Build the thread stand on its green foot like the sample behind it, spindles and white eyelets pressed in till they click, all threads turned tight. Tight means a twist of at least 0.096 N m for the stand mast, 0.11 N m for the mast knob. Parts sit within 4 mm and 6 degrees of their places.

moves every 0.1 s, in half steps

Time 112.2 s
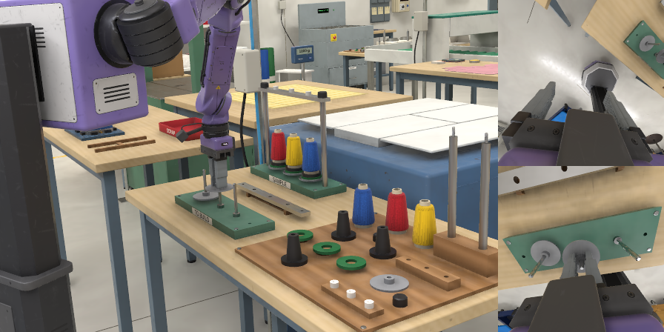C515 R473618653500600500548500412019e486494608 L380546689500600500581500441094e301507667

R500570500
R500544500
hold
hold
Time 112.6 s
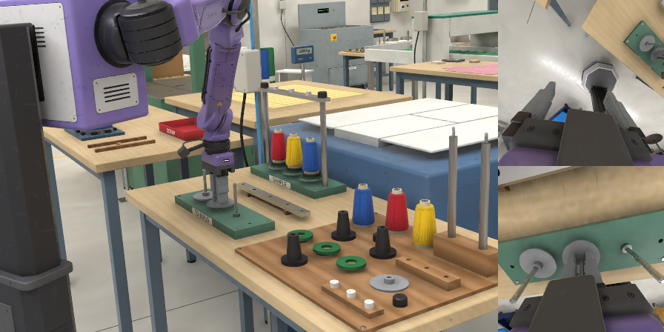C515 R473627653500600500548500412019e486501611 L380546689500600500581500441094e301507667

hold
hold
R500500500500498500514
hold
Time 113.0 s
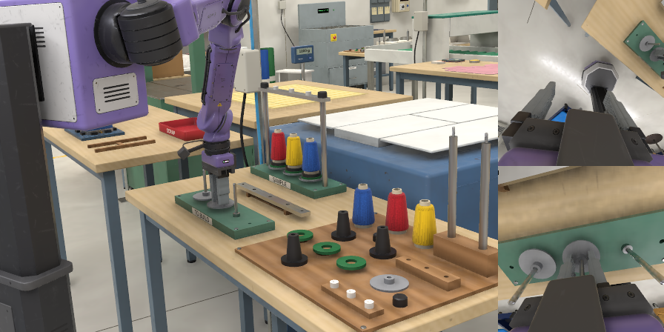C515 R473627653500600500548500412033e486501611 L380546689500600500581500441094e300507667

hold
R500500500500500500500
R500494500
R500470500
R500440500
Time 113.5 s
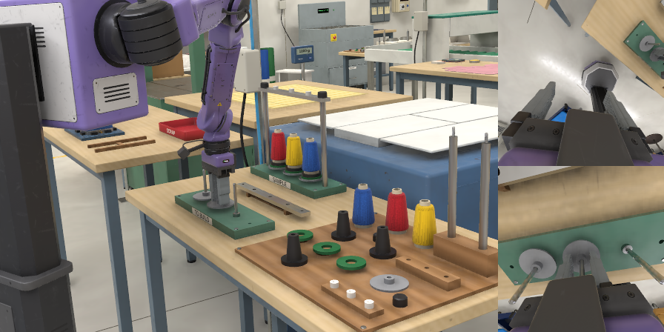C515 R473627653500600500548500412033e486500611 L380546689500600500581500441094e300507667

R502406499
R503386497e514410463
R508392488e520416458
R515410475
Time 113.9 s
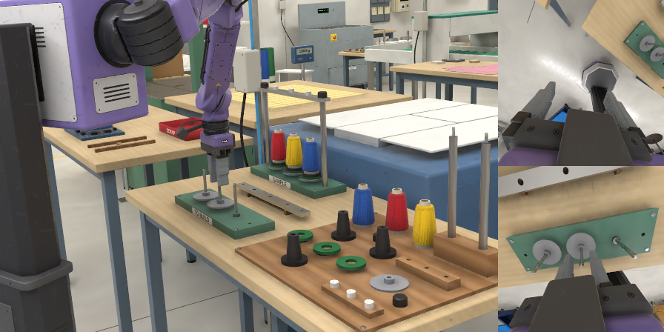C515 R473612653500600501548500412033e487489606 L380546690500600500581500441094e301507667

R537434444
R559454414498500501503
R577470388e549442427
R584482375e552452421
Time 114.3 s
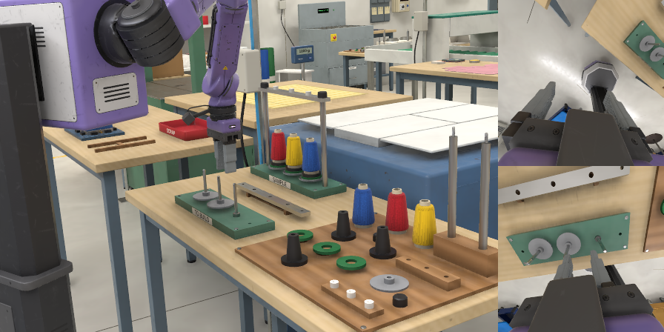C515 R480604643500600500548500412036e492479598 L380546690500600500581500441094e300507667

R589492368e554460420
R589498366e551468420
R589504366e548474420
R589508366e547480418
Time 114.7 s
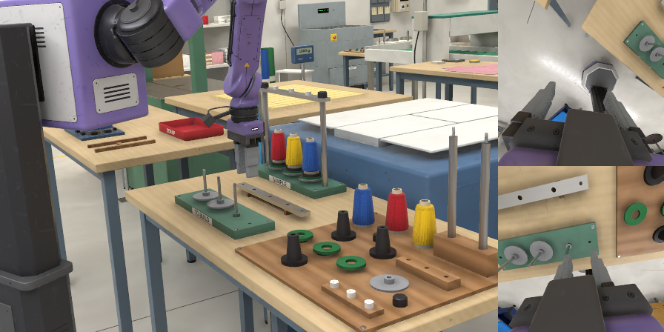C515 R494603624500600500548501412036e500473586 L380546689500600500581500441094e300507667

R589510366e547486415
R589512366e547492412
R589514366e546498408
R588516367e546504401
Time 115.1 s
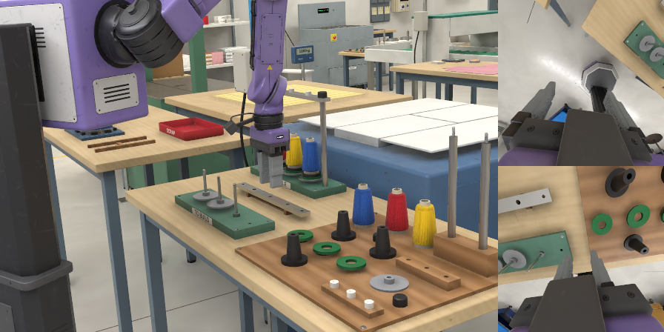C515 R507604604499600500548501412036e507471573 L380546689500600500581500441094e300507667

R590518367499500498500e545510394
R590520367e542516386
R590520367e538522379
R590522367e530528372
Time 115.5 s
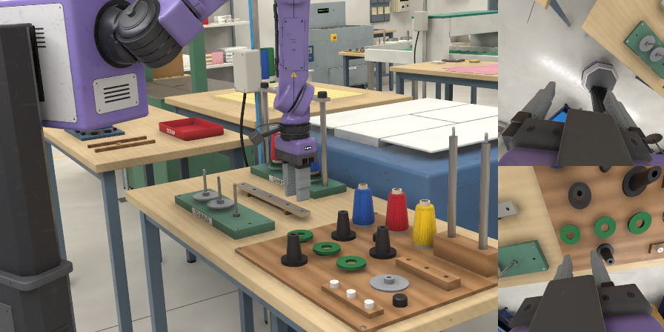C515 R521607585500600500548501412036e514473556 L380546690500600500581500441094e300507667

R589526366e523534370
R590528367e516540371
R589530368e509546374
R589532368e502548385
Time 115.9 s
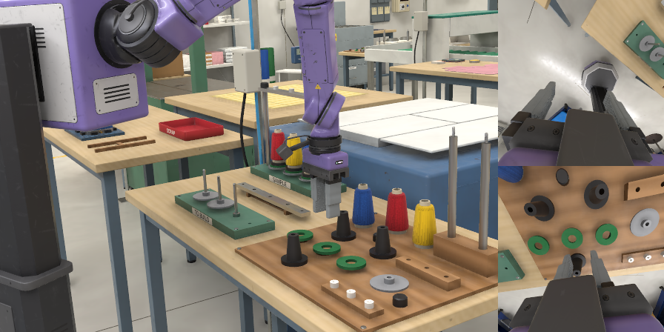C515 R534611566500600500548500413036e517479536 L380546689500600500581500441094e300507667

R587536370e501548409
R587542370e503548433
R587546372e505552449
R584552378e507560458
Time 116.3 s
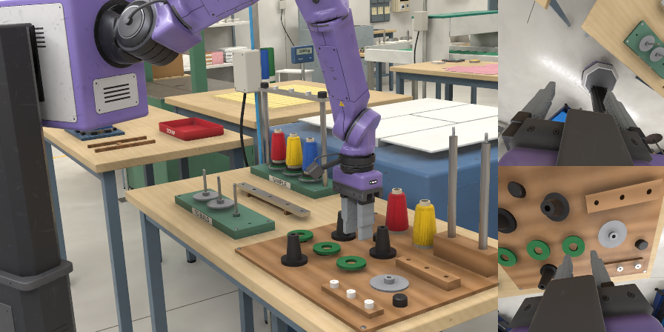C515 R547616547500600500548500412036e518486523 L380546689500600500581500441094e300507667

R569556398e509564467
R551554423e509562472
R531540452e506546482
R517524476e502526490
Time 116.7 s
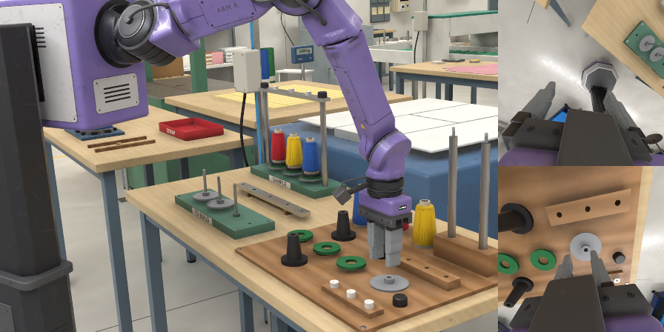C515 R556624534500600500548500413036e519496518 L380546689500600500581500441094e300507667

Re502510499
hold
hold
hold
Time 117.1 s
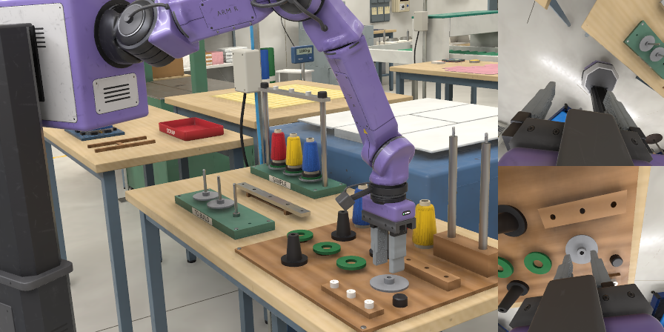C515 R557626532500600500548500413036e519497518 L380546690500600500581500441094e301507667

hold
R502518499
R502534499
R502544499
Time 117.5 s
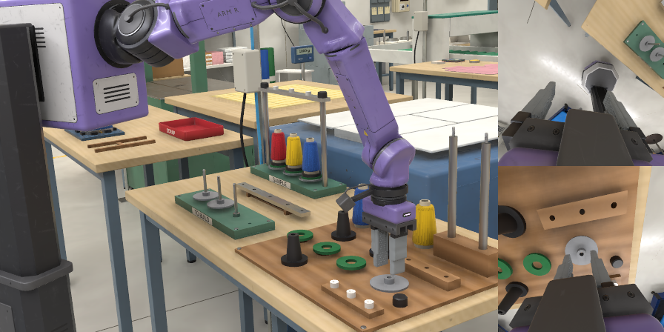C515 R557627532500600500548499413036e519499518 L380546689500600500581500441094e301507667

R502542499
R502528499
hold
hold
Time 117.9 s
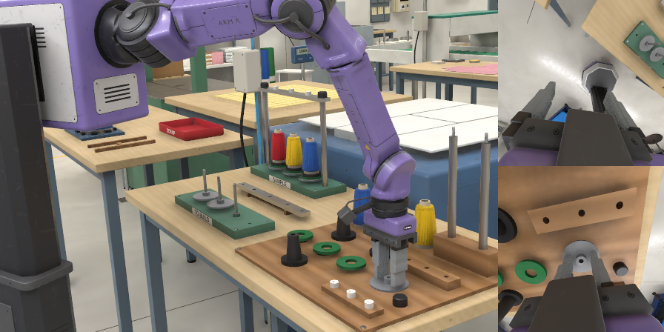C515 R557633532500600499548500412036e520504517 L380546689500600500581500441094e301507667

R500502500502500499479
hold
hold
hold
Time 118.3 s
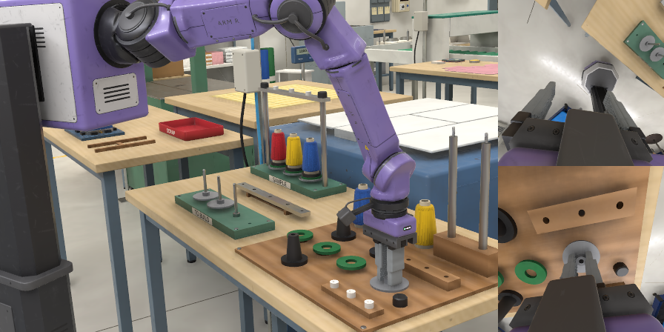C515 R557633532500600500548500412019e520504516 L380546689500600500581500441094e301507667

hold
R500500500500500500494
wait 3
R493478511
R483456524
R465436552
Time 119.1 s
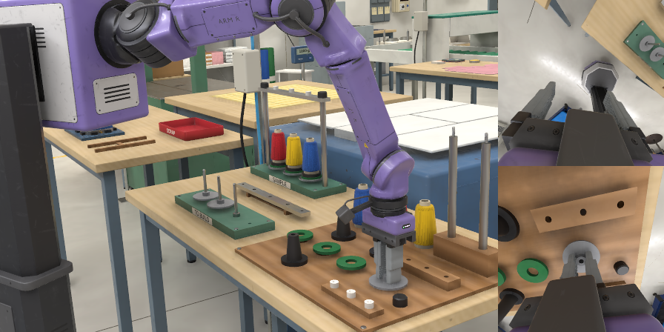C515 R557631533501600500548500412019e520501518 L380546689500600500581500441094e301507667

R444426580
R424428603e499406588
R414434616
R408442624500500503500
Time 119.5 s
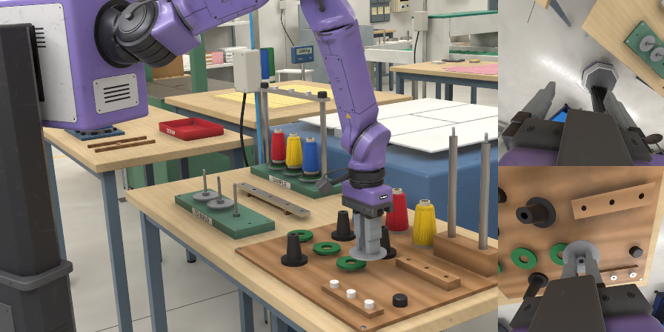C515 R548620546501600500548499412019e520487530 L380546689500600500581500441094e301507667

R406448628
R403454628
R401458629
R403460631
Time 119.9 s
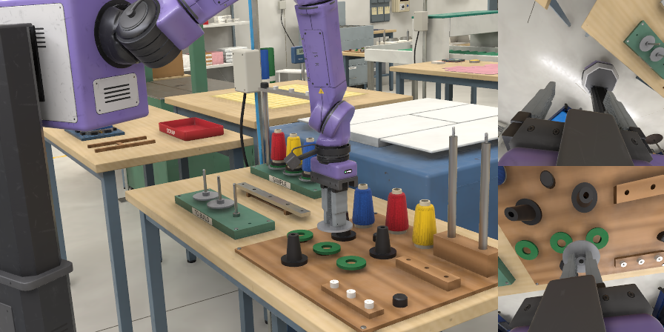C515 R534613565501600500548499412019e517477550 L380546689500600500581500441094e301507667

R403462631
R403466631
R403468631
R403472631
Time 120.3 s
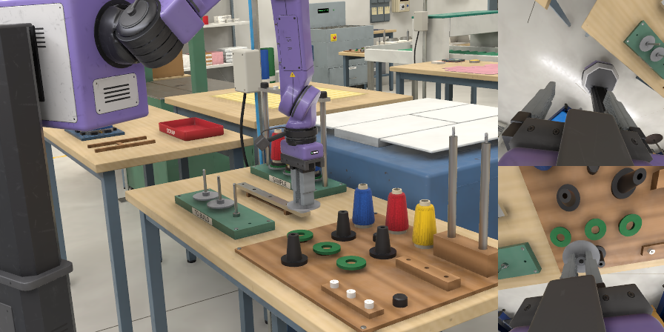C515 R520607584501600500548500412019e508470569 L380546689500600500581500441094e301507667

R401472632
R402476634e430484582
R402478634e431490574
R402482634e433498570
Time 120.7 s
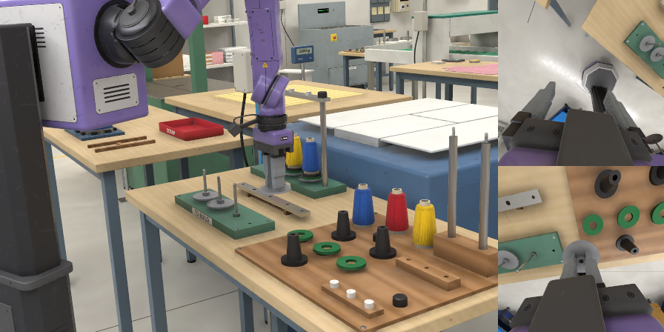C515 R506603604500600500548500412019e497468583 L380546690500600500581500441094e301507667

R404488635e433504570
R402496634e436514570
R407504630
R421518608
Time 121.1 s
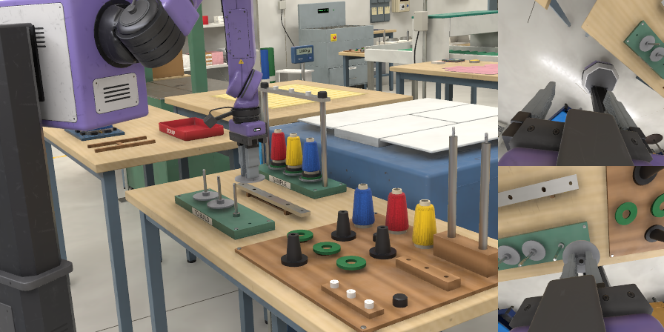C515 R492602623500600500548500412019e487469594 L380546689500600500581500441094e301507667

R439530583
R462528549
R480518526
hold
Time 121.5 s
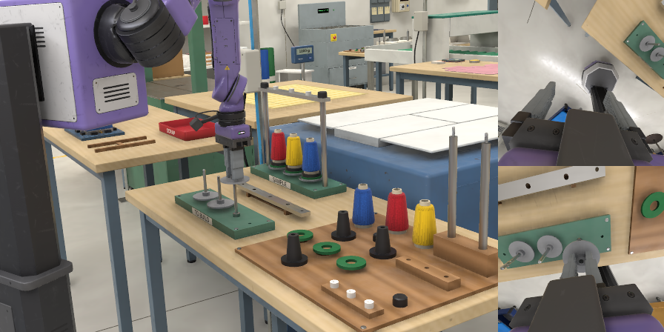C515 R484606634500600500548500412019e482474601 L380546690500600500581500441094e301507667

hold
hold
hold
hold
R502506499
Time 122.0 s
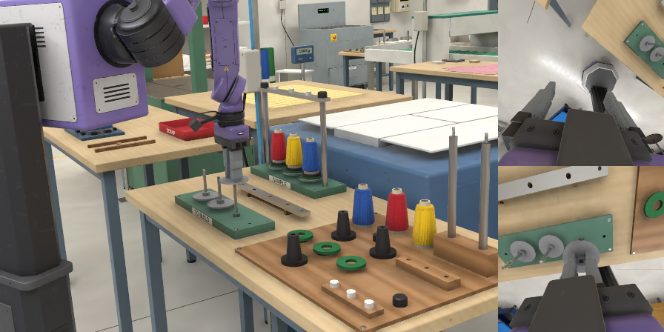C515 R484606634500600500548500412019e482474601 L380546690500600500581500441094e300507667

R503510497
R503514497
R503514500
R501512502
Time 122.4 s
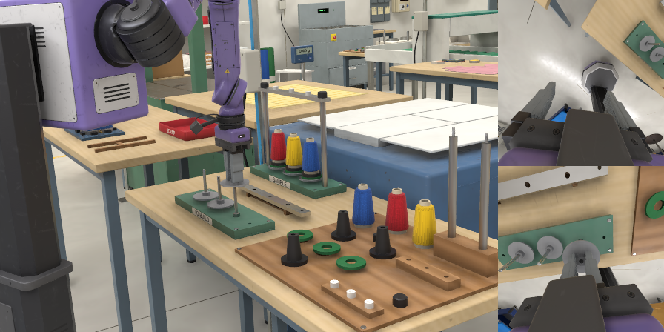C515 R484608634500600500548500412019e482475602 L380546689500600500581500441094e300507667

R501510502
R500508500
hold
hold
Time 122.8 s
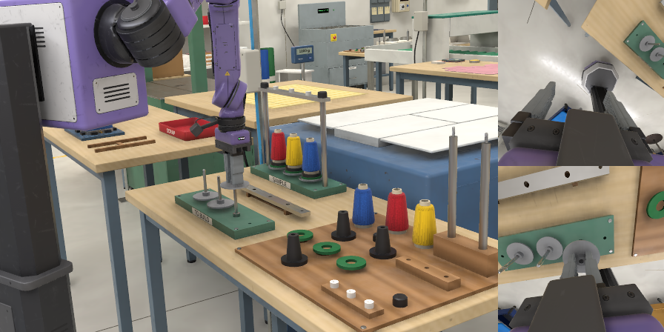C515 R484609634500600500548500413019e482476603 L380546689500600500581500441094e300507667

hold
hold
R500524500
R500550500
R500580500
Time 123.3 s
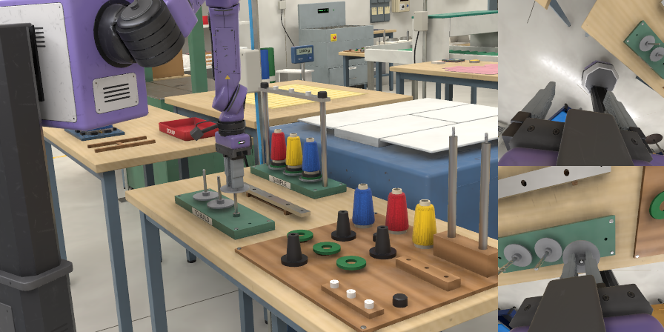C515 R484613634500600500548500412019e482478604 L380546689500600500581500441094e301507667

R502594499
R500588500
R500570500
R500544500
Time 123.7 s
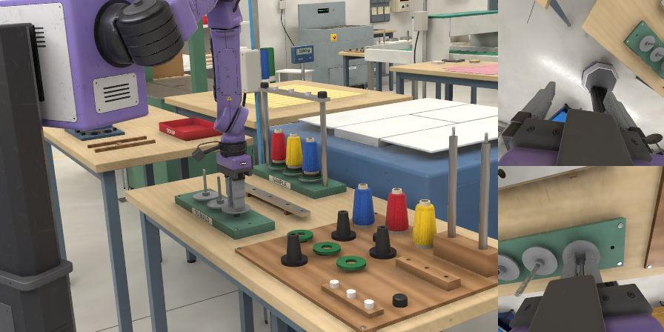C515 R484625634500600500548500413019e482489609 L380546690500600500581500441094e300507667

hold
hold
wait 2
R500502500500500500514
hold
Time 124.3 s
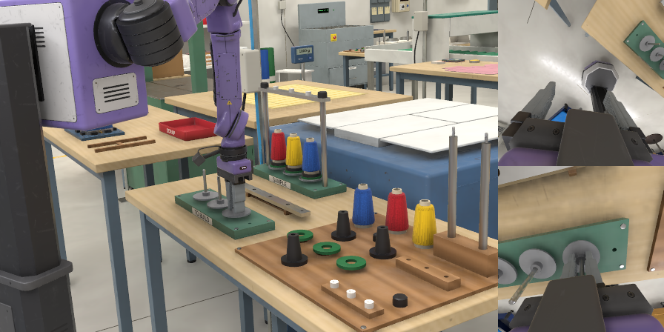C515 R484627634500600500548500412019e482492610 L380546689500600500581500441094e300507667

hold
hold
hold
hold
R502494499
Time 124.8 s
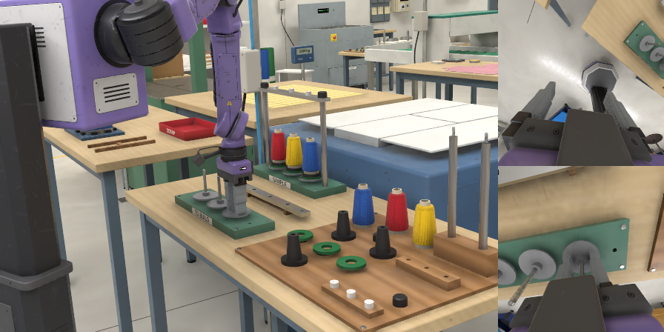C515 R484627634500600500548500412033e482492610 L380546690500600500581500441094e300507667

R500468500
R500436500
R500402500
R503384497e505402447
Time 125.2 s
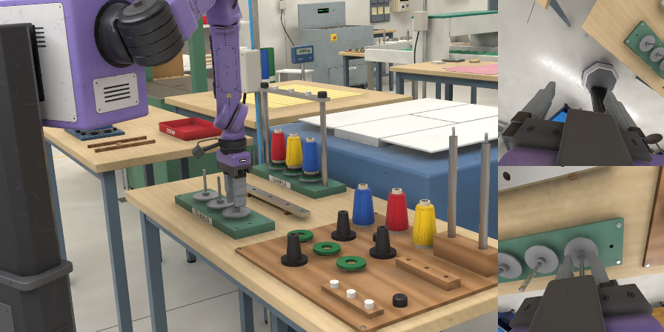C515 R484621634500600501548500412033e482486608 L380546690500600500581500441094e301507667

R510392487e513410443
R526414471498500501540
R551446443498500501540
R577474417498500501540
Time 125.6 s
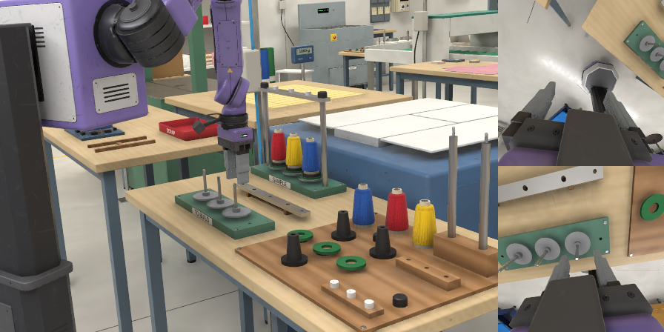C515 R487606631500600500548500412063e484474600 L380546689500600500581500441094e300507667

R597500398500500500511
R607518387
R609536383
R606550383
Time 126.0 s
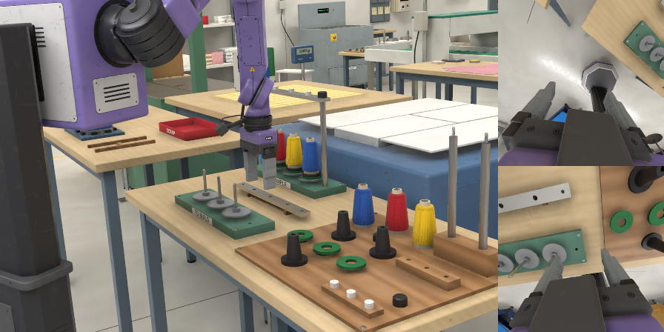C515 R502607616500600501548501413074e495472591 L380546689500600500581500441094e300507667

R601566387
R593578396
R574582417
R553578441
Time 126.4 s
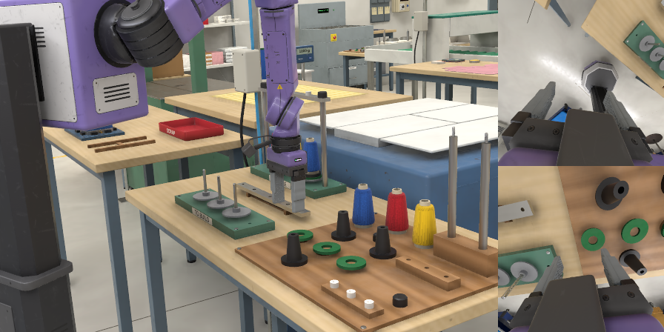C515 R516618601500600501549501413074e507481584 L380546689500600500581500441094e300507667

R529556466
hold
hold
R502504499
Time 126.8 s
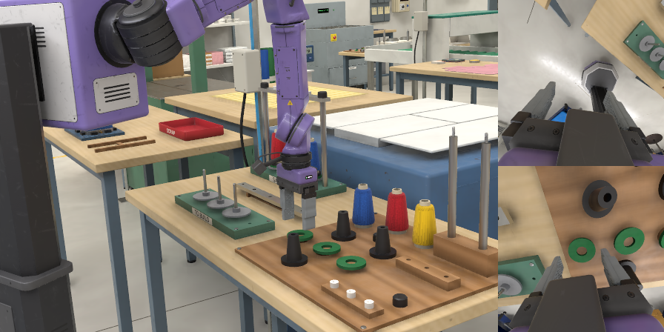C515 R520625596500600500548500413074e511487584 L380546690500600500581500441094e300507667

hold
hold
hold
R502518499
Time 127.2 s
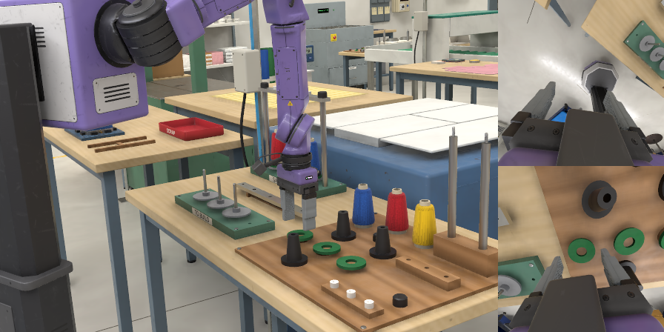C515 R520625596500600500548500413074e511487584 L380546689500600500581500441094e300507667

R503534500
R504544499
R504542499
R502530499
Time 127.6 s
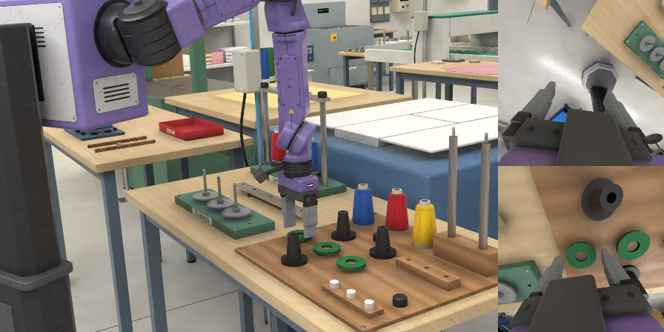C515 R520630596500600500549500413074e512492585 L380546689500600500581500441094e300507667

R500518500500500500500
R500506500
R500502500500500500481
hold
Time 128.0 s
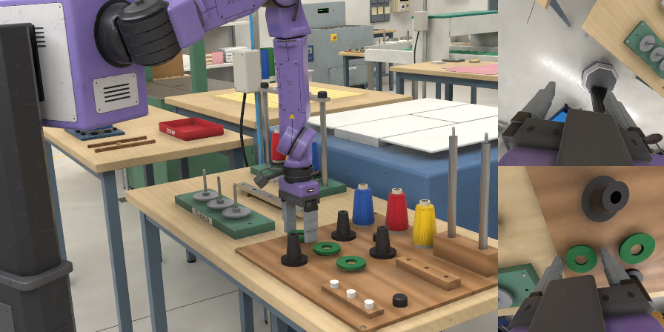C515 R520632596500600500549500413063e512494586 L380546689500600500581500441094e300507667

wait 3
R500500500500500500495
hold
hold
R495472507
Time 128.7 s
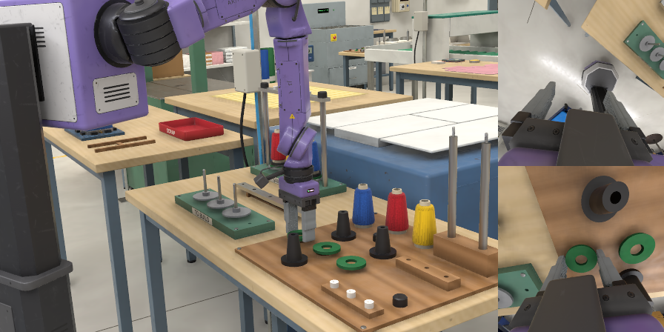C515 R520632596500600500549500413058e512494586 L380546689500600500581500441094e300507667

R487444519
R469416544
R447404569e449414513
R430406591e436420523
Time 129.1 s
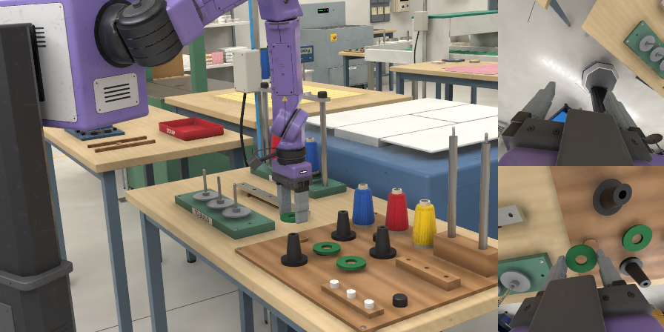C515 R516621602500600501548500412058e508485586 L380546689500600500581500441094e301507667

R418412605
R413424615
R411432619
R408442621
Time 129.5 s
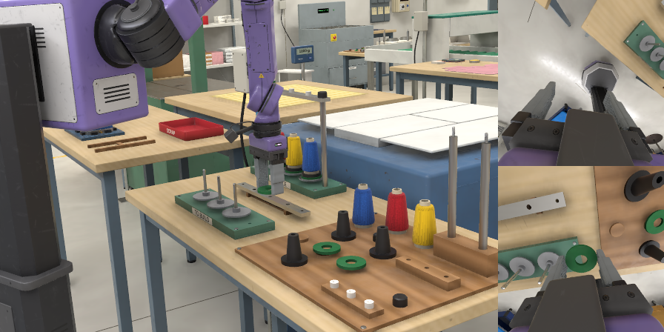C515 R503609619500600500548500412058e497476591 L380546689500600500581500441094e301507667

R405448624
R402454626
R402460626e437500543
R400466628e439510545
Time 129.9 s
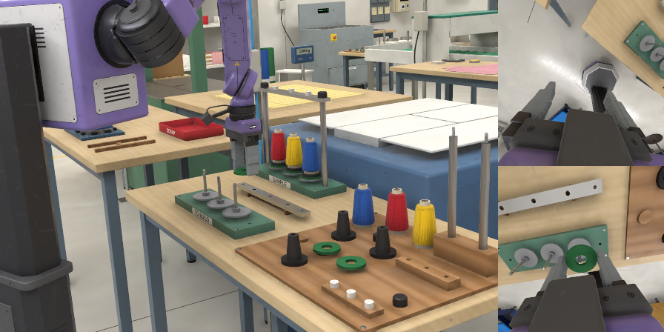C515 R489602638500600500548500412058e486473598 L380546690500600500581500441094e301507667

R401474629500500500500e443522547
R400482630e439534552
R400492630e440548554
R400506628e456566554
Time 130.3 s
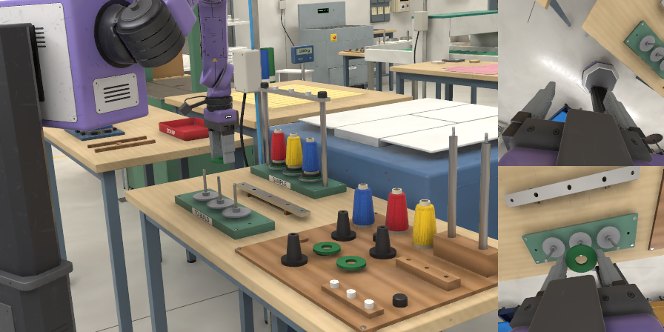C515 R475600657501600499548499412058e477477605 L380546689500600500581500441094e301507667

R405524621e473588553
R426540596e491592543
R449552567e501588533
R473544537
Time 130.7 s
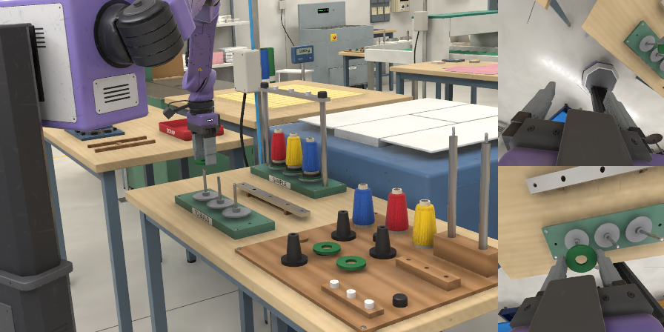C515 R463605671500600499549499413058e474490612 L380546690500600500581500441094e301507667

hold
hold
hold
hold
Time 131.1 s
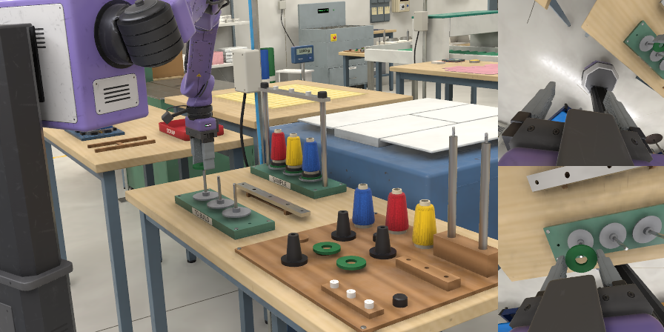C515 R462607672500600500548500413058e474494613 L380546689500600500581500441094e301507667

hold
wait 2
R502520499e508516501
R502540499e514536504
R500568500e513562510
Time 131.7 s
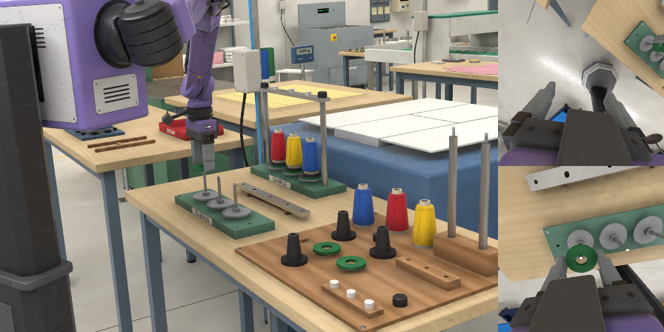C515 R462609672500600500548500413058e475496614 L380546689500600500581500441094e301507667

R501584502e509576511
R500586500e511578507
R500578500
R499560498
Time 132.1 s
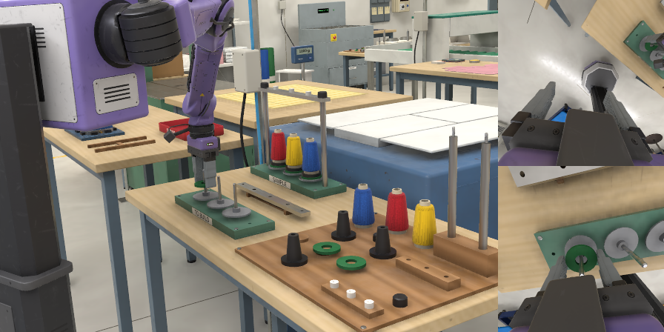C515 R462621672500600499548499413058e477507615 L380546690500600500581500441094e301507667

R499546498
R500528500
hold
hold
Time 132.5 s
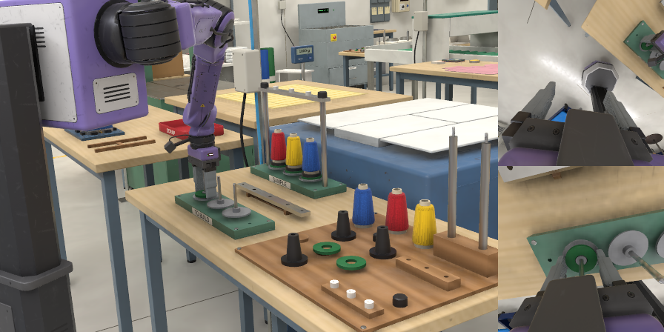C515 R462627672500600500548500413058e476512615 L380546689500600500581500441094e301507667

hold
hold
R500500497500500500513
hold
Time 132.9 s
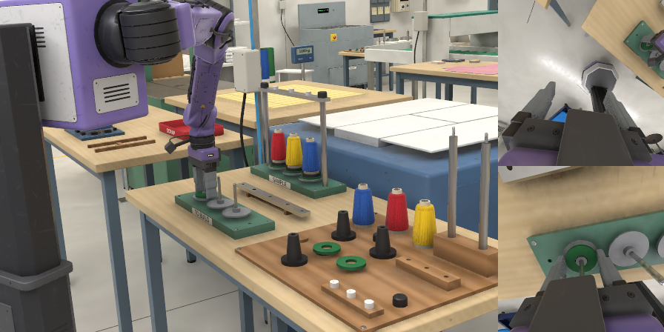C515 R462627672500600500548500413071e476512615 L380546689500600500581500441094e301507667

hold
hold
R500494500
R500470500
R500440500
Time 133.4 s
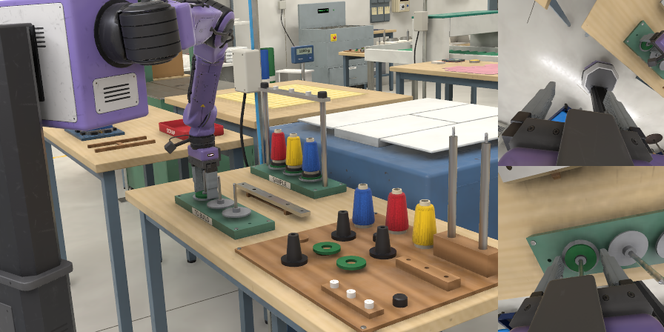C515 R462627672500600500549500413071e476511615 L380546690500600500581500441094e301507667

R501406502
R502388499
R507392489e519410476
R517408473e530416468
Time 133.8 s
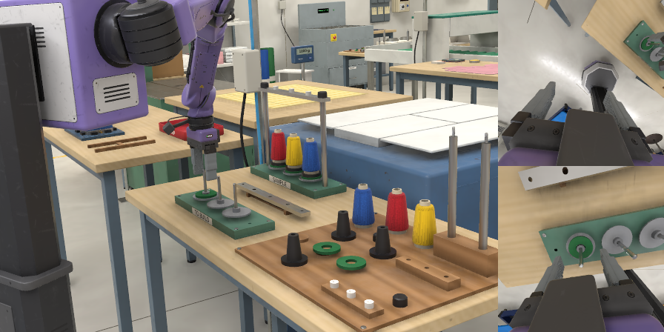C515 R463612672500600500548500413071e478499614 L380546690500600500581500441094e301507667

R538432446
R560452418498500501503
R576470394
R586482378
